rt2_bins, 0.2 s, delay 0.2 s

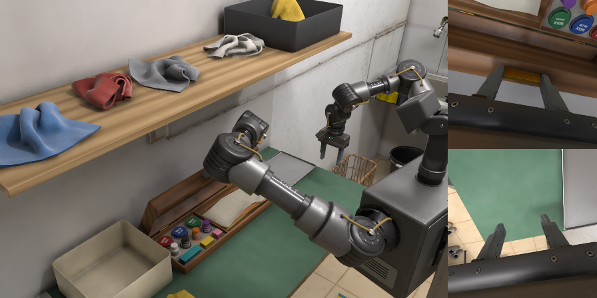R 520 -216 161, 0 0 -100, 98 19 0, 60. L 659 263 231, 62 12 -77, -19 98 0, 60. Base. Camera -331 991 1060, 67 -53 -52, -62 -79 0

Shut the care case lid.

0 128 128 128 128 128 128 116 119 126 123 129 125 128 130 128 128 128
